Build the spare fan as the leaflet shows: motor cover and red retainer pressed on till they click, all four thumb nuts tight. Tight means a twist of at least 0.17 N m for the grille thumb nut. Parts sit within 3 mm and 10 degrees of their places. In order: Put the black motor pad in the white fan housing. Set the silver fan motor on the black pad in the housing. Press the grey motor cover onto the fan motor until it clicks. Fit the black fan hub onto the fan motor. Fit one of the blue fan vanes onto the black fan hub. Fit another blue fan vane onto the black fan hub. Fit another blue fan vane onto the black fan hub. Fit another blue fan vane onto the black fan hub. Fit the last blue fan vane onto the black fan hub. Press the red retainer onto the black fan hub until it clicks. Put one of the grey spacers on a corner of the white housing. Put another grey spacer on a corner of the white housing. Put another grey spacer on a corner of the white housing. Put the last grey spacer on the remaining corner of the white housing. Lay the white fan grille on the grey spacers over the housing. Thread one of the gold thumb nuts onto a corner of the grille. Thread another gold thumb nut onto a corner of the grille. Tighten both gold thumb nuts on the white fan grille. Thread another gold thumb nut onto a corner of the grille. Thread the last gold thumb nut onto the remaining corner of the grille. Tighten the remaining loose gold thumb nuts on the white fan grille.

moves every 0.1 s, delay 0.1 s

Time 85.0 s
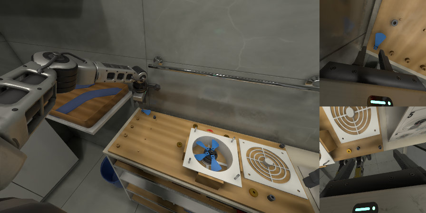C539 R611591275500600500594500466110e627526205 L476613389499598522477521405036e436534324

L500506499496500502500
L501504500498500501500
hold
hold
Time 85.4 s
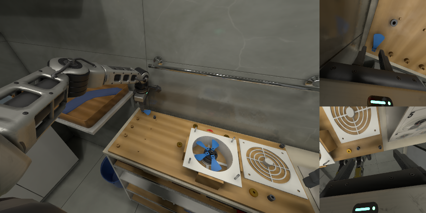C539 R611591275500600500594500466110e627526206 L477616389497599515476514404036e441537324

hold
L499506498499501500488
L499513497498501501500
L499515499499501501500
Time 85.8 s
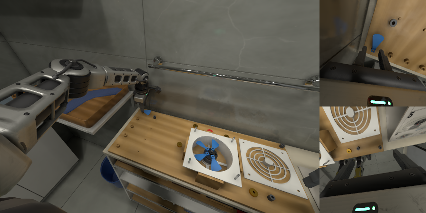C539 R611591275500600500594500466110e627526206 L476618389497599514475513404023e441538324

L499512500
L499507500
hold
hold
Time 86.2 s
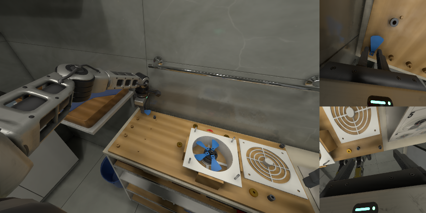C539 R611591275500600500594500466110e627526206 L476622389496599514475512404024e443541324

L501500500500500500486
hold
hold
hold
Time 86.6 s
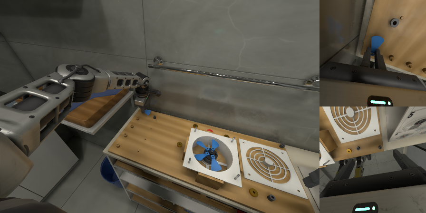C539 R611591275500600500594500466110e627526206 L476622389496599514475513404013e443541324

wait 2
L500498500
L500494500
L500490500
L500485500
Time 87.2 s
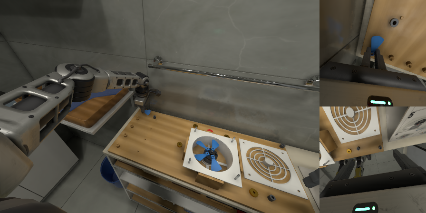C539 R611591275500600500594500466110e627526205 L476621388496599513475512404013e442541324

L500480501505500498500
L499479501509501497500
L499476500511501496500
L502475497510501496500
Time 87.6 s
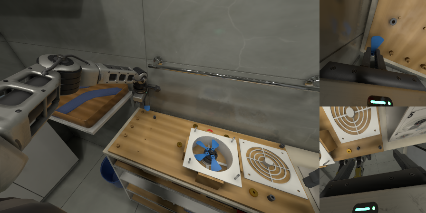C539 R612591275500600500594500466110e627526205 L476613389499597522474521406013e436535324

L509482483
L517491469500500499500
L524496459497499500500
L529497455496499500500e507487501
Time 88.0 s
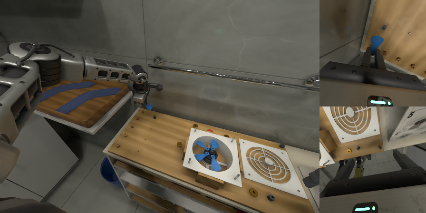C539 R611591275500600500594500466110e627526206 L481606379502596528475528407013e428528322

L534496456495500500500e512489502
L537495458495500501500e519493504
L540494462495500501500e526495505
L543493465495500500500e529494504
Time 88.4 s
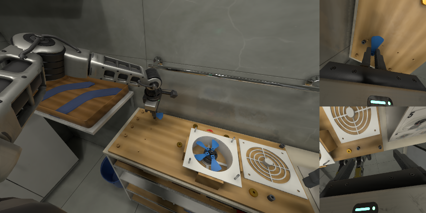C539 R612592275500600500594500466110e627527206 L496604360501598522475522406013e433524322

L545492467494499500500
L546492470494499500500
L547493471495500500500
L546494470495500500500
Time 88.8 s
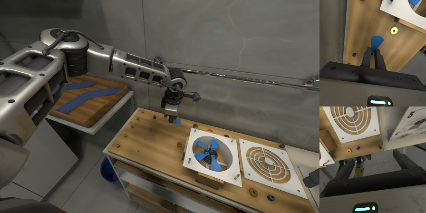C539 R611591275500600500594500466110e627526206 L516600347501599514476514404013e447522324

L546496468495500500500
L546499467495500500500
L544502466496500500500
L542504464496500500500
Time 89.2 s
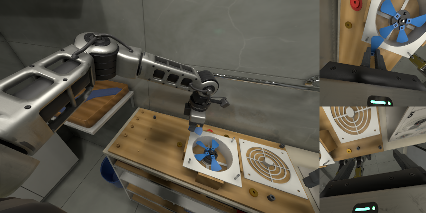C539 R611591275500600500594500466110e627526206 L536599332500600507476507403013e465523322

L541508463496500500500
L539512464496500500500
L530517471497500500500
L521520479
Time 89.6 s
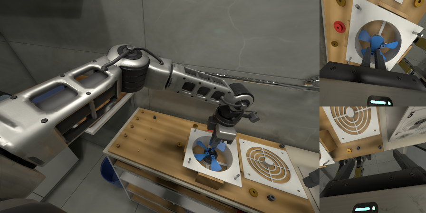C539 R611591275500600500594500466110e627526206 L553603317500600501476501403013e482528317

L511516489
L503509497
hold
hold
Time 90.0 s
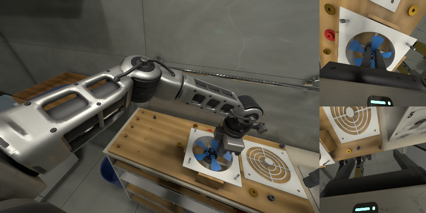C539 R611591275500600500594500466110e627526206 L557609313500600500476500403013e489533313

L500500500
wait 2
L500501501
L501502501
L501505500
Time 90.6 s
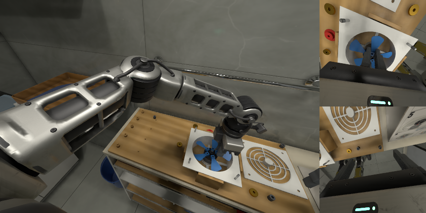C539 R611591275500600500594500466110e627526206 L557610313500600500476500403013e489533314

L500507500
L500507500
L500506499
L500504499
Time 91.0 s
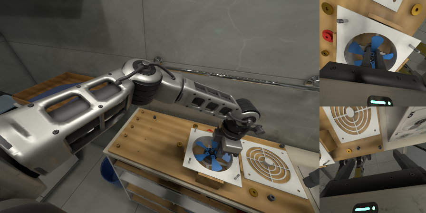C539 R611591275500600500594500466110e627526206 L558612313500600500476500403013e489534313

hold
hold
R492503512499509500460 L500501500499500500505
R482506525498520501460 L500500500
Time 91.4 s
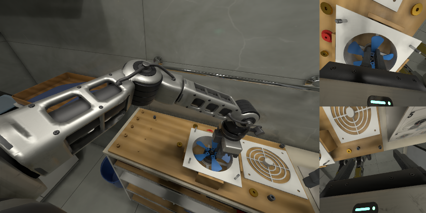C539 R611591276500600500593500464110e627526206 L558613313500600500476500403013e489535313

R474508535497534502460 L500495500
R470509541498546502465e493489553 L498487501
R468509542498551503500e489490552 L487483503
R469509542498553504500e487495547 L473482506e478470511
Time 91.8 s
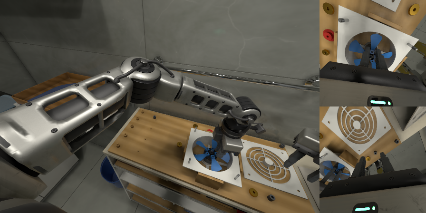C539 R599595292496600497560500420042e626522225 L557609313500600500476500403018e488533314

R470508541499554505500e486499540 L462483508e472457510
R472507540501554505500e486500535 L456483509e467458508
R473506540502554504500e485500531 L453484509e461467508
R474506541502554504500e483500531 L452485509
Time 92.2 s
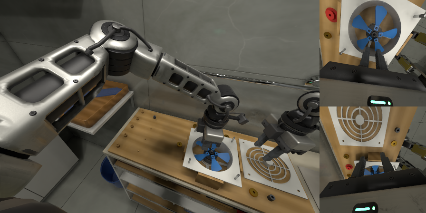C539 R587599310489599502483500401042e619520244 L540602316500600500476500403018e476518318

R475506542503553504500e481501531 L451487508
R476508542504553504500e478499531 L451489507
R477510543504554503500 L451490506
R478512544505554502500 L450491506
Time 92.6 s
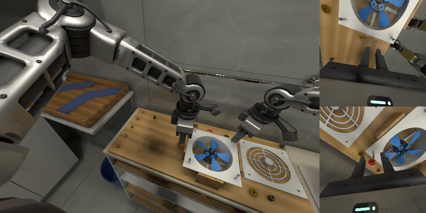C539 R576602328490598514417500444042e611520258 L518596320501600500476500403018e456509321

R478516544505553500500 L450493505
R479522542505551500500 L450494505
R484527534504540499500 L450494505
R490529523503527499500e470525520 L452494506
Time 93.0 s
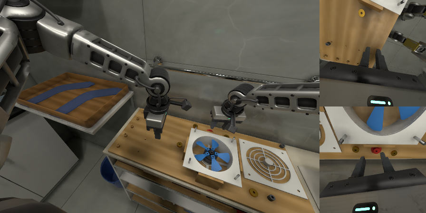C539 R566610346504597523401500517042e594523273 L497593322500600500476500403018e435506318

R496522511502515499500e486522509 L460495505e457509487
R501513503e496512502 L470497504e463516489
R502506501 L483499502e480513494
hold
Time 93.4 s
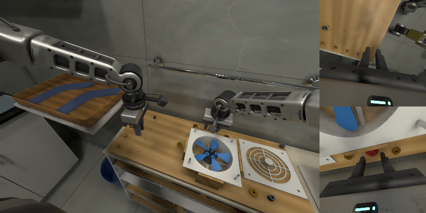C539 R564618350509597524406500535042e586532279 L481591324501600500476500403018e415510313

hold
hold
hold
hold
R501507500
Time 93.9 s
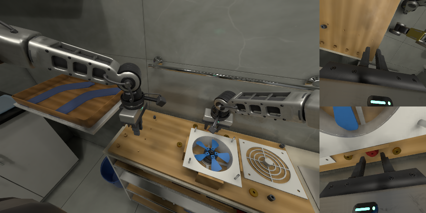C539 R564619350509597524406500535042e586532279 L480591324500600500476500403018e414511312

R501514501
R500516501
R500514500
R500508500
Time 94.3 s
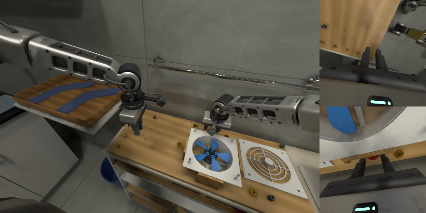C539 R564623351509597524406500535042e585535280 L480591324500600500476500403018e414511312

hold
hold
R500500500500500500474
hold
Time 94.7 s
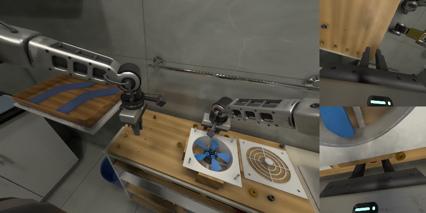C539 R564625351509597524406500535042e584537280 L480591324500600500476500403018e414511312

hold
L500500501
hold
hold
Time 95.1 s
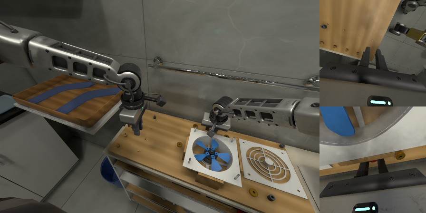C539 R564625351509597524406500535024e584537280 L480591324500600500476500403018e414511312

hold
R500498500
R500492499
R500478499
R500466497
R500458489
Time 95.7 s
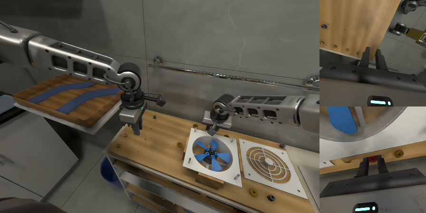C539 R564620350509597524406500535024e585533279 L480591324500600500476500403018e414511312

R498459478
R492471464
R485485454
R480495450e510475486
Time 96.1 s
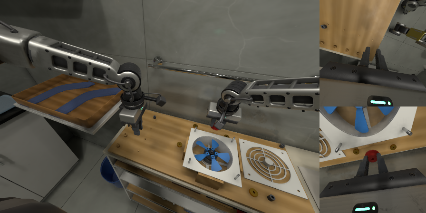C539 R563604341509596525406500535024e593519274 L480591324500600500476500403018e414511312

R478500450
R479503455
R483505464e505498496
R491507480e505507499
